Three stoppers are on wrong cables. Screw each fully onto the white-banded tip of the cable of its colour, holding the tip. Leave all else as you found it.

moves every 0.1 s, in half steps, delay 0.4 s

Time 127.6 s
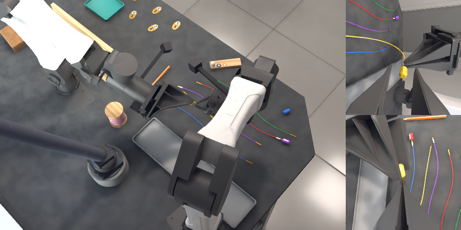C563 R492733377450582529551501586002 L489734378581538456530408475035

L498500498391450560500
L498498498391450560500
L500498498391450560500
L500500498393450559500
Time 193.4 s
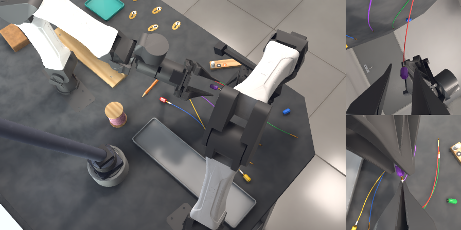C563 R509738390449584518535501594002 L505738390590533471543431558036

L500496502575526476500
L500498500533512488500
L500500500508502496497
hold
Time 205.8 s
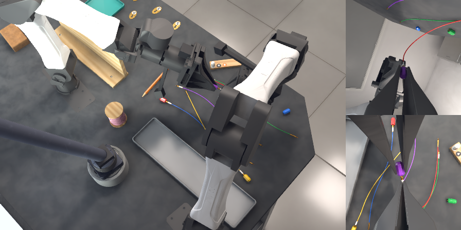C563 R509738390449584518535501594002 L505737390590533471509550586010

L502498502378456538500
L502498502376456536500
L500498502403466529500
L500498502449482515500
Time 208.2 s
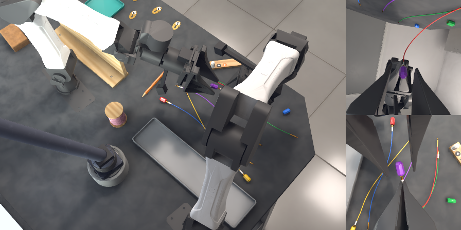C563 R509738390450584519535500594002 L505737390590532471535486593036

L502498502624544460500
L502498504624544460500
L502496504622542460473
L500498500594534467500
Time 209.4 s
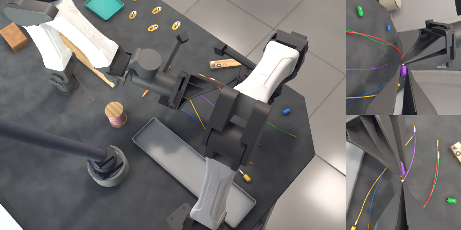C563 R509738390450584518535500594002 L505737390590532471516412455010

L500502500382456538500
L498500498378456540500
L498500498378456540500
L498500498378456540500
L498498498378456540500
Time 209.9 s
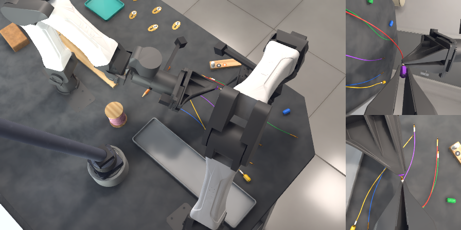C563 R509738390450585519535500594002 L505737390590531470534406503010

L498498498376456540500
L500498498376458540500
L500498498376458540500
L500498498376456538500
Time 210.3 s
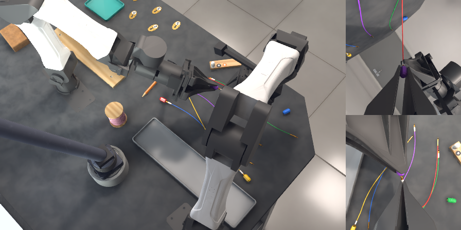C563 R509738390450585518535500594002 L505737390590532471540459582010

L500498500376456538500
L500498500378456538500
L500498500378458538500
L500498500378458538500
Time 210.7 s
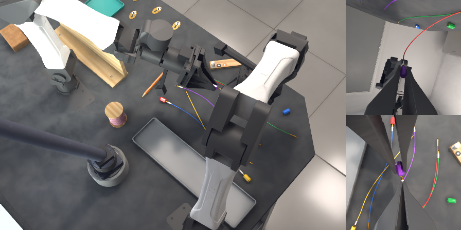C563 R509738390450584518535500594002 L505737390590532471519531593010

L500498500376458538500
L500498502378458538500
L500498502405468529500
L500498502447482515500
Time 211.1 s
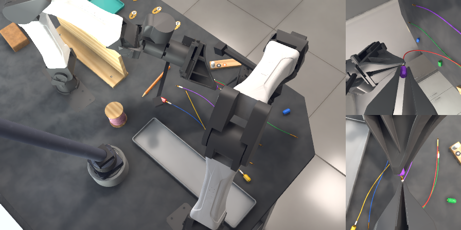C563 R509738390450584518535500594002 L505737390590532472482589542010

hold
hold
L500500500500500500509
hold
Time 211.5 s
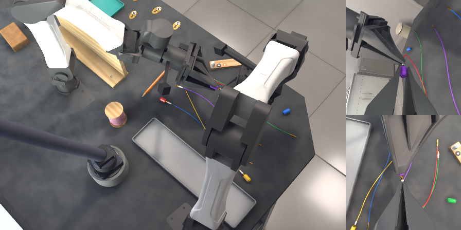C563 R509738390450584519535500594002 L505737390590532471460586470010

L500500500500500500517
L500500498528510491500
L500500498571526478500
L500500498604538467500
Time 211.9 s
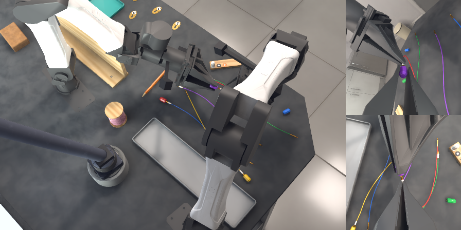C563 R509738390450584519535500594002 L505737390590532471459585466019

L500500500618542462500
L498502500620542462500
L498502502622542462500
L500502500622542462500
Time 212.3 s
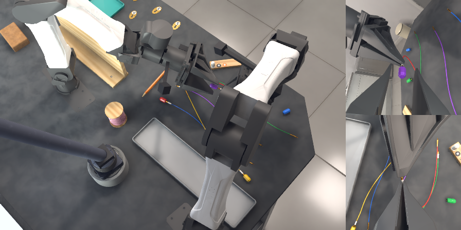C563 R509738390450584519535500594002 L505737390590532471468595505036

L500502500624544462500
L500500502622542462500
L500500502622542462500
L500500502624542462500
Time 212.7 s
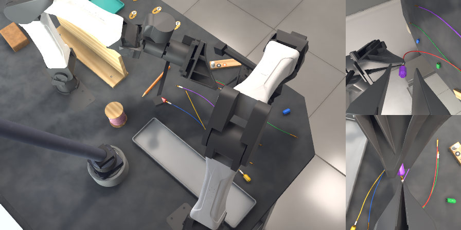C563 R509738390450584519535500594002 L505737390590532471498571570036

L500500502622542462500
L498500504624544462500
L500498504622544460500
L502496502622544460500
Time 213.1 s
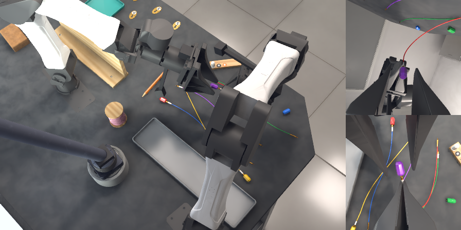C563 R509738390450584519535500594002 L505737390590532471535487593036

L502498502622542460500
L502496502622542460500
L500496502622544460473
L500496502595534469500
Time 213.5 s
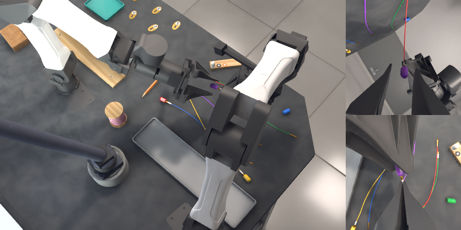C563 R509738390450584519535500594002 L505738390590532471543425550036

L500498498551518481500
hold
L500500500504502498497
hold
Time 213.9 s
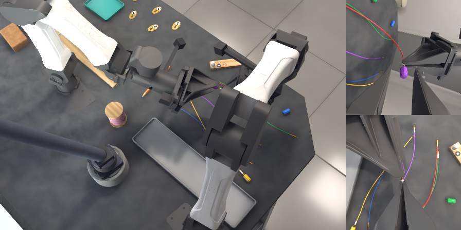C563 R509738390450584519535500594002 L505737391590532471521409463011

L500500500500500500500
L500500500472490507500
L500500500429476522500
L500500502394462533500
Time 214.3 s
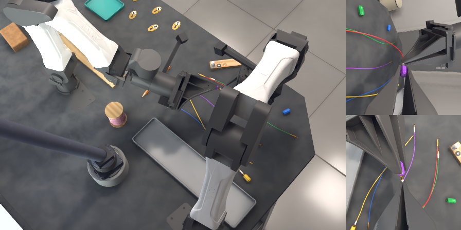C563 R509738390450584519535500594002 L505737391590532471517412456010

L498500500380458540500
L498500498378456540500
L498500498378456540500
L500500498376456540500
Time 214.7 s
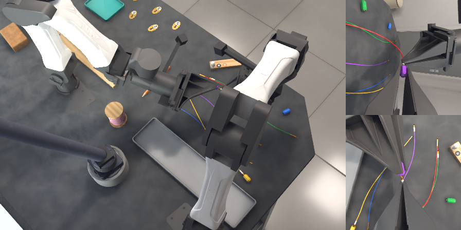C563 R509738390450585519535500594002 L505737390590531470531405494010

L500500498376456540500
L500498498378458540500
L498498498376458540500
L498498498378458538500
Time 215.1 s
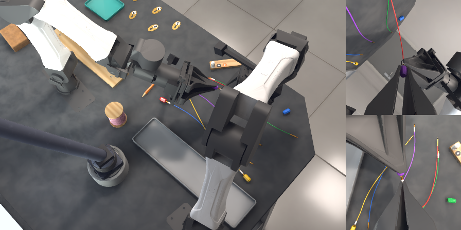C563 R509738390450585518535500594002 L505737390590532471543443570010

L500498498378456540500
L502498500378456540500
L502498500378458538500
L500498500378458538500
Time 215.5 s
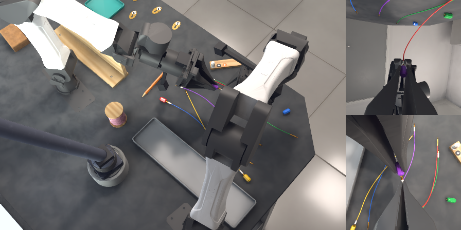C563 R509738390450584519535500594002 L505737390590532471527513596010

L500498500376456538500
L500496502378456538500
L500496502378458538500
L500496502403468529500
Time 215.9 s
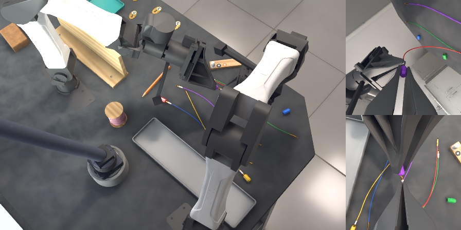C563 R509738390450585518535500594002 L505737390590532471490581558010

L500498500447484515500
L500498500
hold
L500498498498500500509
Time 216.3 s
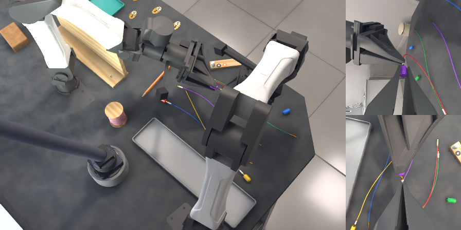C563 R509738390450585518535500594002 L505737390590533471461590479010

hold
hold
hold
L500498500500500498516
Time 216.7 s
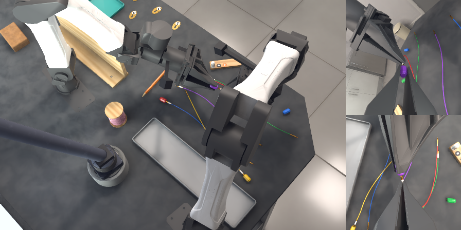C563 R509738390450584519535500594002 L505737390590532471459584465010

L500498500528510491500
L500498500571524476500
L500498498604538465500
L500500498620544462500
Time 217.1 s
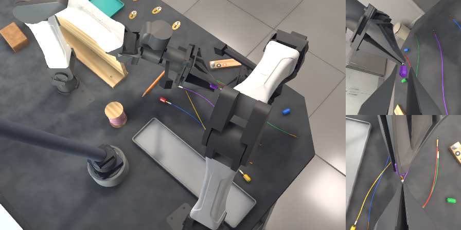C563 R509738390450584519535500594002 L505737390590532471459584465035

L500502500622544462500
L500502502622542462500
L500502500622542460500
L500502500624542460500
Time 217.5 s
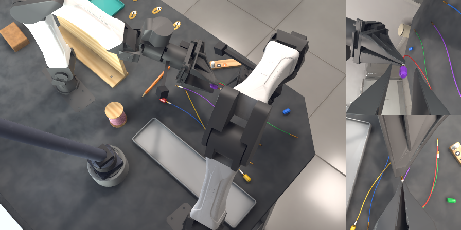C563 R509738390450584519535500594002 L505736390590532470475594525035

L500502502624544460500
L500502502624542462500
L498500502624542462500
L500498504624542460500
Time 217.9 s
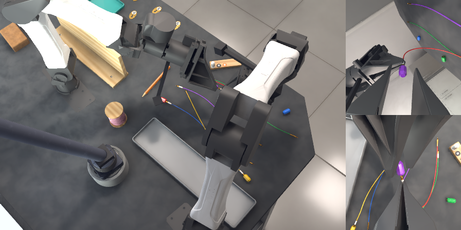C563 R509738390450584519535500594002 L505737390590531471507557582035

L500500502624544460500
L500498502624544460500
L502498504624544460500
L502498504624542460500
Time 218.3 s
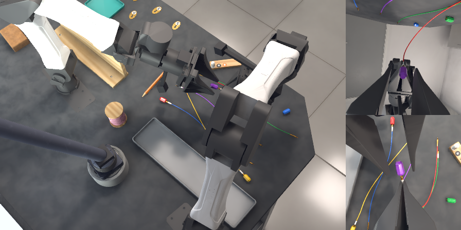C563 R509738390450584519535500594002 L505737390590532471537477590035

L502498502622542460500
L502496502622542460474
L500496500595534469500
L500498498551518481500
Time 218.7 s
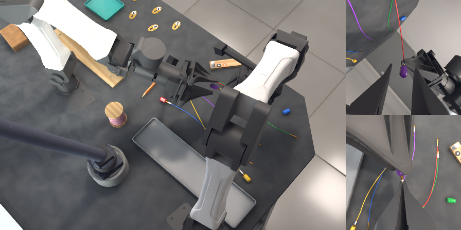C563 R509738390450584519535500594002 L505737390590532470539410520035

hold
L500500502504502498497
hold
L500498500500500500500
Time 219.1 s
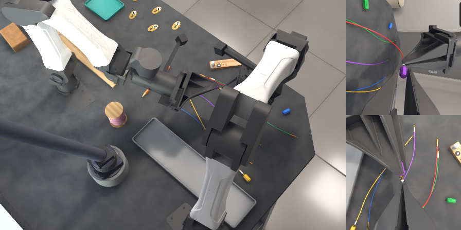C563 R509738390450584518535500594002 L505737391590532471519411459011

L500500500472490509500
L500500502429474522500
L500502502396462533500
L498500500380456540500
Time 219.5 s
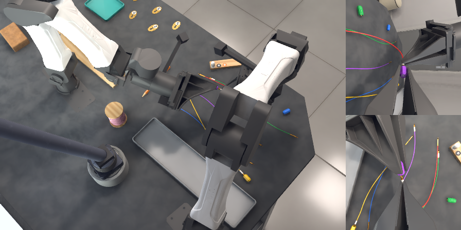C563 R509738390450585518535500594002 L505737391590532470517412456010

L498500500376456540500
L498500498376456540500
L498500498378456540500
L498500498376456540500
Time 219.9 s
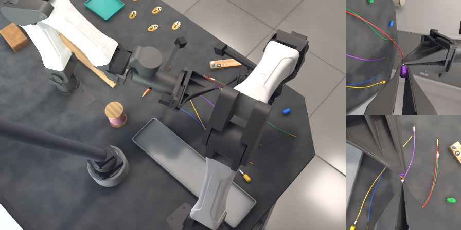C563 R509738390450585519535500594002 L505737391590532470537408515010

L498500498378458540500
L498498498376458540500
L498498498378458540500
L498498498378456540500
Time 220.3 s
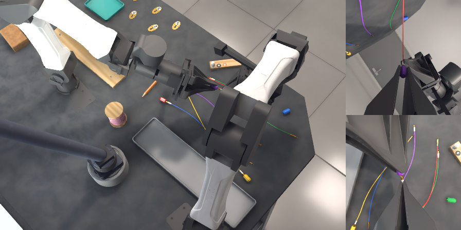C563 R509738390450585518535500594002 L505737390590531471542452577010

L500498500376458540500
L500498500376458540500
L500498500376458540500
L502498500376456540500
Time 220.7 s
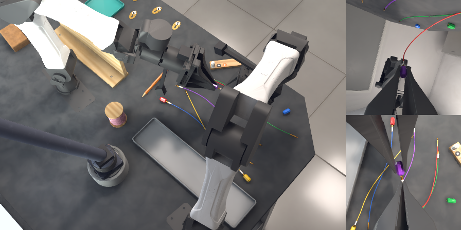C563 R509738390450584519535500594002 L505737390590531471519533593010

L502498500378458538500
L502498500380458536500
L500498500405468529500
L500498502447482517500
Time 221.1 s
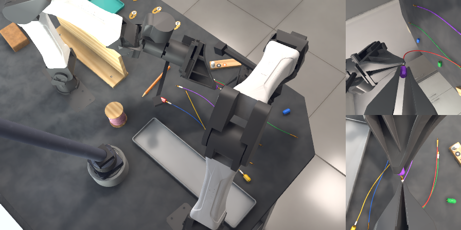C563 R509738390450584519535500594002 L505737390590532471481590539010

L500498502480494505500
hold
hold
L500498498500500500509
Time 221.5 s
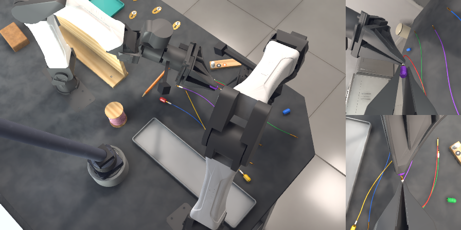C563 R509738390450584519535500594002 L505737390590532471459585467010

hold
hold
hold
L500500502500500498516
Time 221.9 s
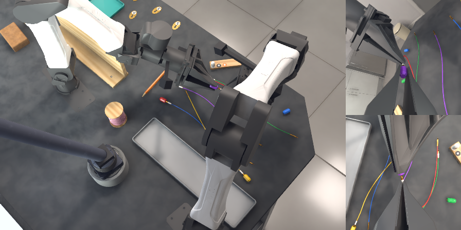C563 R509738390450584519535500594002 L505737390590532471459584465010

L500500500524508491500
L500500498563522479500
L502500498595534469500
L500500500610538464500
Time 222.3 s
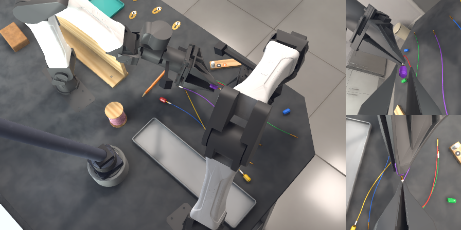C563 R509738390450584519535500594002 L505737390590532471459584465031

L500500500612540464500
L500500502612538464500
L500502500610538466500
L498502502610538466500
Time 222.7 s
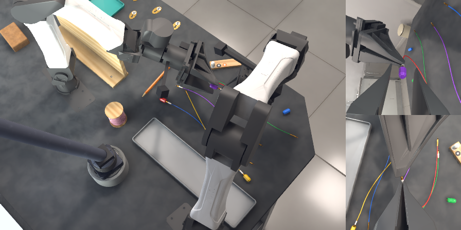C563 R509738390450584519535500594002 L505737390590531471470595509035

L498500502610538464500
L500500502612540464500
L500500502612538464500
L500500502612538464500
